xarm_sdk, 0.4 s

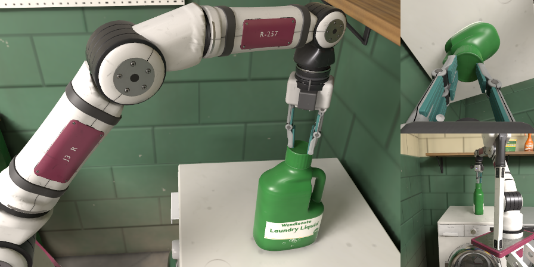R 826 -279 1154, 2 -1 -100, -37 93 -2, 31. Camera 214 -530 1574, 63 56 -54, 66 -75 0
arm.set_servo_cartesian([825.9, -278.9, 1154.1, -178.9, 0.8, -158.4])
arm.set_gripper_position(218)

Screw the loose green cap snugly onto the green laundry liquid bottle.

arm.set_servo_cartesian([825.0, -279.0, 1137.6, -180.0, 0.2, -160.8])
arm.set_gripper_position(202)
